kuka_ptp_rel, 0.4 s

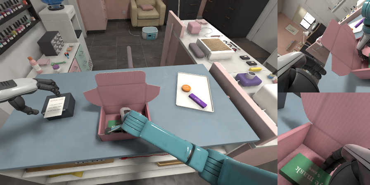R joints 27 6 -56 100 -4 -79 62, 425 39 881, 0 19 -98, 100 1 0, 54, tips 15 10 124, 21 79 125, 4 79 126. L joints 29 90 -27 132 84 -37 -2, 408 274 1108, 24 -9 -97, -68 69 -24, 68, tips 15 -5 124, 21 -88 126, 4 -89 125. Torso joints 385. Base. Camera 122 -8 1440, 67 -7 -74, -10 -100 0

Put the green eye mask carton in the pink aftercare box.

R: PTP_REL {A1 2.46, A2 -0.29, A3 0.74, A4 5.45, A5 2.15, A6 -7.03, A7 -0.87}
R: GRIP(73.1)
R: SET_thumb({thumb_x -0.2, thumb_y -10.6, thumb_z 0.0})
R: SET_index({index_x 0.1, index_y 12.5, index_z 0.1})
R: SET_middle({middle_x -0.1, middle_y 12.6, middle_z 0.1})
L: PTP_REL {A1 0.04, A2 -0.03, A3 0.04, A4 -0.04, A5 0.08, A6 -0.07, A7 -0.05}
L: GRIP(67.8)
